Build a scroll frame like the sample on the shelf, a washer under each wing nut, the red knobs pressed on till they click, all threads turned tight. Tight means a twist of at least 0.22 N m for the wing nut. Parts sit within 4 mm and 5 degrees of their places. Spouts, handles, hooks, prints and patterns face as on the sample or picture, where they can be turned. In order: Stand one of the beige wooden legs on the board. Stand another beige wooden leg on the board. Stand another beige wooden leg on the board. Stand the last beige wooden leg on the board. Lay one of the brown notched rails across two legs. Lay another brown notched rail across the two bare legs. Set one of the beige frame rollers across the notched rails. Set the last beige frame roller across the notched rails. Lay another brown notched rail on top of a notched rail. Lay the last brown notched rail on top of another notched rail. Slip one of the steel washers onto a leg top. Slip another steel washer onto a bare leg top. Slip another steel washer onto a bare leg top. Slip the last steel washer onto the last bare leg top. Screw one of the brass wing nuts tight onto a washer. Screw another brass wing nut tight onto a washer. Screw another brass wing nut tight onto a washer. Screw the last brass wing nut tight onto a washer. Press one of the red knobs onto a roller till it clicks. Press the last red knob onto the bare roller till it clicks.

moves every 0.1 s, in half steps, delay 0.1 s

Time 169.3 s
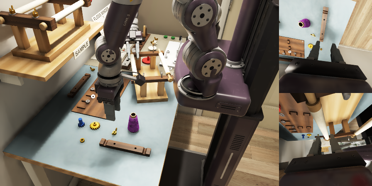C539 R491633486507571430600501510032e515531513 L477624379501600500474500403038e513506385

R461492508497516521500 L513538506
R479494505
Re511506494 L502502502e496502501
Re517510492 Le500500500
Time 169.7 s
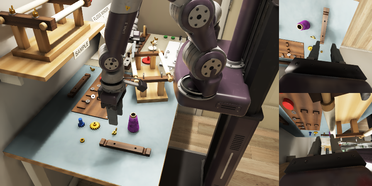C539 R485632487493570429599511501032e516530514 L479630380501600500473500404038e508509385

Re517512492 Le498502500
R502498500e515512492 Le496500501
R496498503500502502500e517512492 L502502500500500500513e494500501
R465492513500514516500 L506534497499500508500
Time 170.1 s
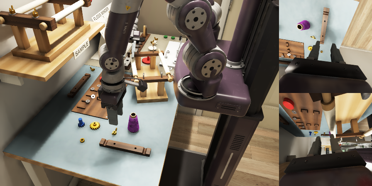C539 R485632487493570429599512501032e519532512 L479630380501600500473500404038e508509385

R431482526501526532500 L511568492496500517500
R430480530503528534500 L511570490495500519500
R446484530504522526500 L505550491496500517500
R458486528505520521500 L505540489494498517500
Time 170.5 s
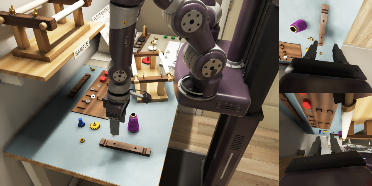C539 R474629491472567432595528488032e522533512 L480641378493600498473496404051e500515382

R462486528505518520500 L507538491494498517500
R455482539507522523500 L506548497498498516500
R440476559512532529500 L506562511506498513500
R433470582519542534500 L503568524514500512500
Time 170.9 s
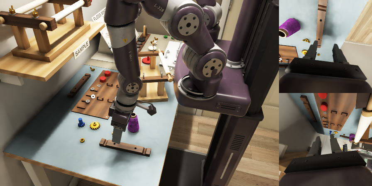C539 R465626498452564439587543476032e524532513 L481650377481598495475490404051e491524379

R439468598523546531500 L499556533515502508500
R453466608524546527500 L498538529515500504500
R468468616525548521500 L500516516
R485472621526550514500 L503502506
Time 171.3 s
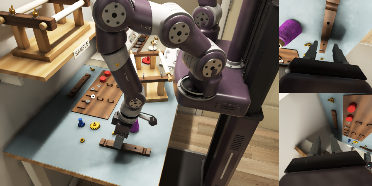C539 R452620517425557468566564461032e529531513 L480662382476597504476498403051e482538376

R503476623527552508500
R519478620525552503500e534502485 Le542492508
R537482618522552497500
R554488611517554492500
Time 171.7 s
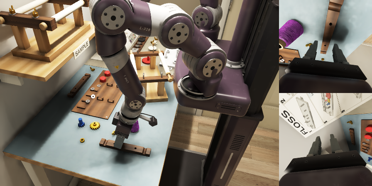C539 R452615543416554507546576453032e535531512 L481663383476597505476499403051e482538375

R569494601510554486500
R583498589503554481500
R598500577495556480500
R607508553483554480500
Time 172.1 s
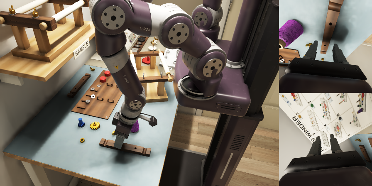C539 R465614564430560540533576444032e542530509 L481663383476597505476499403051e482538375

R610518523467550481500
R609526497457546480500
R608532480454542476500
R609532468452540475500
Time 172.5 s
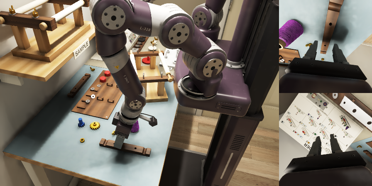C539 R486618569455577546519558421032e550530505 L481663383476597505476499403051e482538376

R605526457450540475500
R605516455452542475500
R605508455454544472500
R598502462456544474500
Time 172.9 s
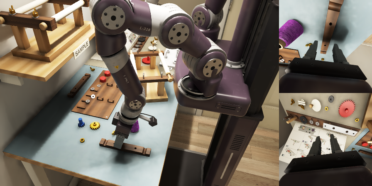C539 R507623561480595525500526403032e553526505 L481663383476597505476499403051e482538376

R583496472462540477500
R560494483473530482500
R531496493486516490500
hold
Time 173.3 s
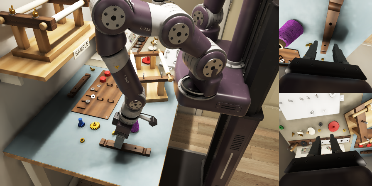C539 R524623555498600502476502403032e555524508 L481663383476597505476499403051e482538376

hold
R502498498
hold
L500498498
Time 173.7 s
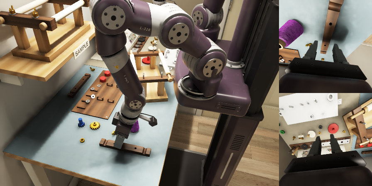C539 R525623555500600500473500404032e555524509 L481663383476597505476499403051e482538376

hold
hold
L500498500
hold
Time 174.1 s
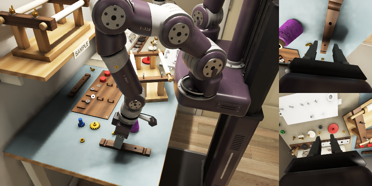C539 R525623555500600500473500404032e555524508 L480663383476597505476499403051e482538375

Re485468522 Le542494508
hold
hold
hold
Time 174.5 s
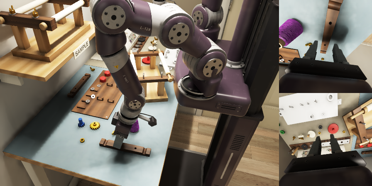C539 R525623555500600500473500404032e553519511 L480663383476597505476499403051e482538375

L502518498
L498538498500502502500
L496542501
L496534501
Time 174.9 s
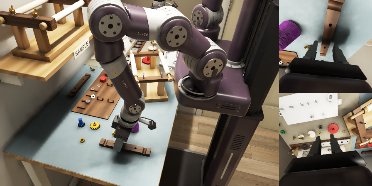C539 R525623555500600500473500404032e553520511 L480668383475597506475499403051e480543375

L500518500
hold
hold
L502498500500500500460
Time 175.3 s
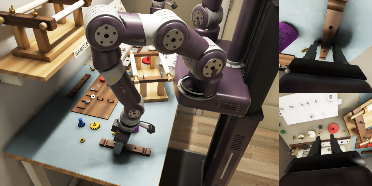C539 R525623555500600500473500404032e553520511 L479671383475597505475499403051e477548374

L500498500500500500460
L500498500500500500469
hold
hold
hold
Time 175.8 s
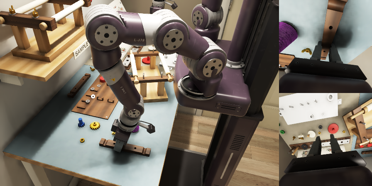C539 R525623555500600500473500404032e553520511 L479671383475597505475499403027e477548375

hold
L502500500
L504500499
hold
R502498500
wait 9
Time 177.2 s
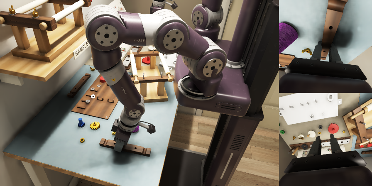C539 R525623555500600500473500404032e553520511 L479671383475597506475499403027e477548374

Re463440554 Le500500498
hold
L500500500
hold
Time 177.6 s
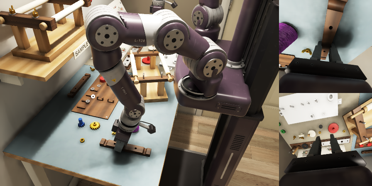C539 R525623555500600500473500404032e550513516 L480671383475597506475499403027e477548374

hold
hold
R486494514513504508518 L498476498500502502500
R467492535527510518500 L488452504499508508500
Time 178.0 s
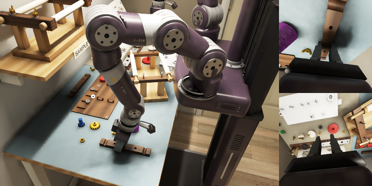C539 R525623555499600501473501404032e549512518 L479671383475597506475499403027e477548374

R455484551536516527500 L465438525501528520500
R452480557539518531500e503494490 L448442544503544532500e527460522
R462480546530514526500e499494494 L456458545502540530500e523478519
R476482530521510519500 L473472536503528520500
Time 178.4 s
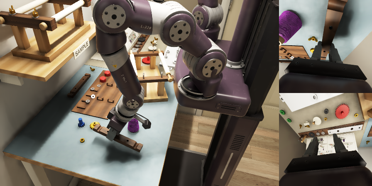C539 R515620565483595527461519410050e549511515 L471660389462592513455494411027e482539377

R485484522514508516500 L484480529502520514500
R484486516512506516500 L488484526502518512500
R486486518512506514500 L488484528502518512500
R489486520514506512500 L488484528504518512500
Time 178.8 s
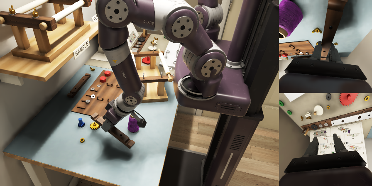C539 R511617571474588539453523415050e549510515 L467655396455587521442489419027e484536381

R486478528519510518500 L484476541505526518500
R475462540529516530500e496496501 L482462569506542525500
R467452539528520542500e496498503 L483452593509552533500
R461454522520518554500e500500502 L488448603511556535500
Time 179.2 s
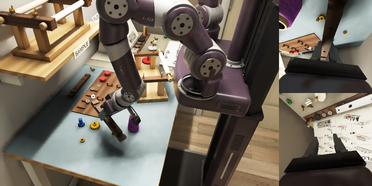C539 R507611577465577554442527423050e549510515 L464650407450580533427482434027e484535384

R457460498509512559500e502506502 L499446605513556535500
R449466469493502562500e501504504 L509444606515554532500
R444474445478492560500e499504506 L519444602517552532500
R441482424466484555500e499504508 L529444601519552532500
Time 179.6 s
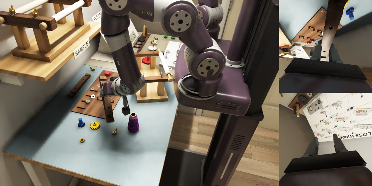C539 R497604576441556559430502428050e549510515 L464639429451564559413467463027e485533392

R447488411456480549500e497506510 L536442598520552529500
R453492398450476544500e497506510 L546440594522550529500
R464494392445474536500e494506515 L555438587524550529500e505502518
R474498387441472527500e496506513 L560436580526550529500
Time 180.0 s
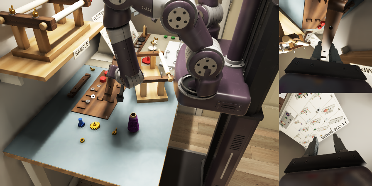C539 R486602557418546533447457427050e549511516 L472627449465545582413452490027e486533400

R483498383438470521500e497508508 L565434575526548529500
R493498380437468513500e499510508 L574434568528548526500
R505496380436468507500 L579430559532548526500
R515494381435468499500 L584426551534548523500
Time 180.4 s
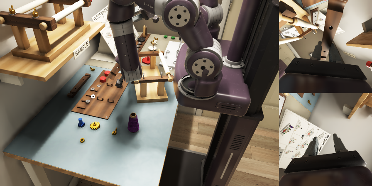C539 R483601534409540497468423445050e548512517 L486614465490523597424436508027e489532407

R524496383436468493500 L587428540533546521500
R532494386438466489500 L587428528535544519500
R543492389439466482500e495510505 L581432517533540518500
R551490392440464476500e494510503 L566442507528532512500e509494521
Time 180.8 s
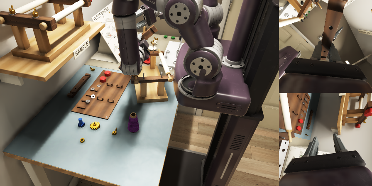C539 R487600510415535460472406478050e547513519 L503599473520501598438423513027e492530413

R556488399443464472500e490508503 L547460501519522507500
R561486406449464469500e488508504 L522480499
R561488417455466468500e492508497 L508494497504504501500
R555488434465470471500
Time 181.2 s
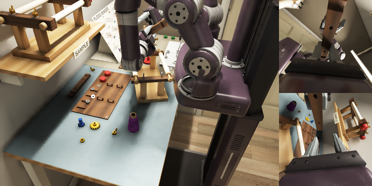C539 R498598490434528430456411506050e545515519 L511593474533491594443418512027e494529417

R542490454477476479500 L502498498
R523494478488488490500
R509500493
hold
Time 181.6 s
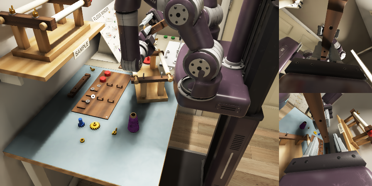C539 R505596483447524419444418513050e544515519 L511593474533491594444418512027e495529416

R502500498500498500500
hold
hold
hold
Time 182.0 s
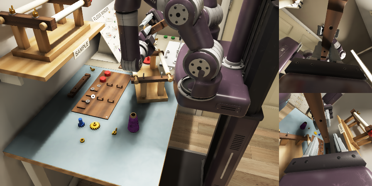C539 R505596483448524418444418512050e544516519 L511593474533491594444418512027e494529416

hold
R504498497
R503496495
hold
R502498498
hold
R501500496
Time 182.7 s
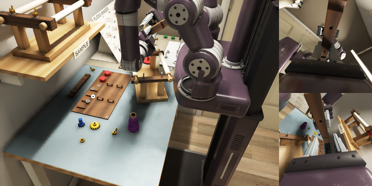C539 R505596482448524418444418512050e544515519 L511593474533491594444418512027e494529416

R493506481
R483514464
R478514459
R480510462
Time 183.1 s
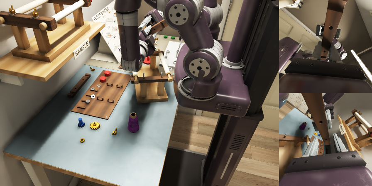C539 R502598478448524418444418512050e541517518 L511593474533491594444418512027e495529417

R489504477
R499502490
hold
hold
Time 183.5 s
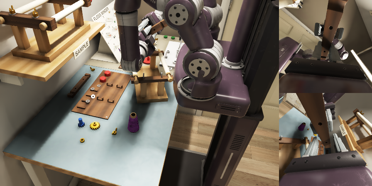C539 R500599474448524418444418512050e537518515 L511593474533491594444418512027e495529417

R502498498500500498460
R502498498500500498460
R502498498500500500464
hold
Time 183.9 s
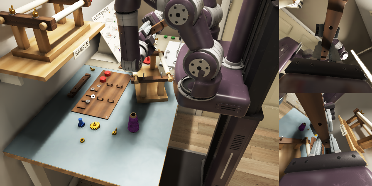C539 R500599474448524418443419512027e537518515 L511593474533491594444418512027e494529417

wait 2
L502500498500500500518
L501502494
L494504473
R502500500502502502500 L485506450498498500500
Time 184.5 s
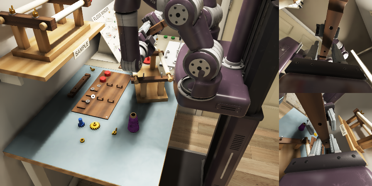C539 R500599474448524418443419512027e537518515 L511593473533491594444418512045e494530416

R497508507515506508500 L478518445494488499500
R490516518531510516500 L473532455485476496500
R488524528546512524500 L467544468477464497500
R487530536559512528500 L462552475469456498500
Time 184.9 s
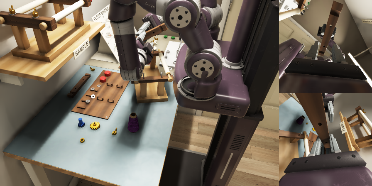C539 R498602477442531425450413503027e539517514 L505598463522497598441420511045e490531407

R488532542566508527500 L458556472466452501500
R486534544570502522500e515486480 L454556464462454503500e527484476
R486534544574496520500e501488490 L451556454460456504500e541478478
R488536544577490515500e497488492 L448554447458458506500e550474481
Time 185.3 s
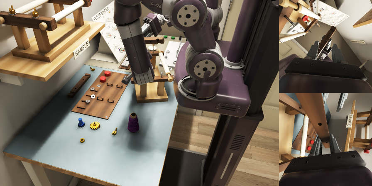C539 R495609486432550447467414462027e543513510 L496610456489522597438422510045e492530401

R490536544576484509500e498488486 L449550441457460508500e548472485
R492536544576480505500e498492484 L448544433455460509500e555468492
R492536544575474499500 L449538426454460507500e556466496
R492540544574470495500 L452532420456458504500
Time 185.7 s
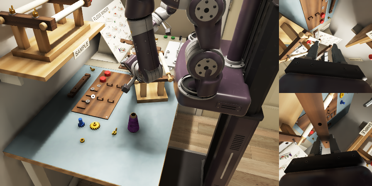C539 R493617495433568471480445419027e541510507 L484620443461547579438423516045e502525397

R494540539569466488500 L458526419458458500500
R497540533562464483500 L462522419457458494500
R499536522548466483500 L471522421461456483500
R502530514534472485500 L479520424468450476500
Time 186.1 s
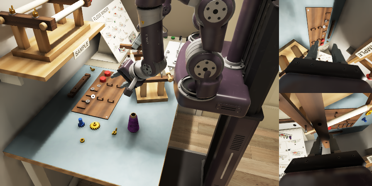C539 R492626503445583491500489401027e540511501 L476626426444568547431430519045e511519397

R501516506519484489500e489506494 L488516433477446469500e540474512
L496512444489442463500
R502500500 L497506452501436462500
L498500456508430460500
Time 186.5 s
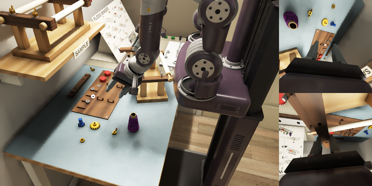C539 R492629504451587496510500400027e537513499 L474630413450585517414450495045e518513399

L501496451512428460500
L506494447513432462500
Re551516476 L504490447508442471500e467476484
L503488453505454479500e456476488
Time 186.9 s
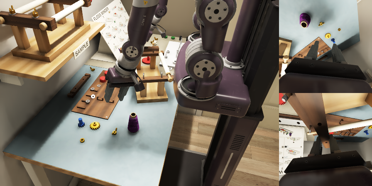C539 R492630504451587495510500400027e537513499 L474629403470595504417477449045e519510397

L503496467503472490500
hold
hold
hold
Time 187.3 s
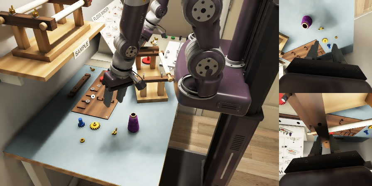C539 R492630504451587495510500400027e543515497 L475628398477597502425483436045e513507395

hold
hold
R514498514
R527498533
R535500546500498502500
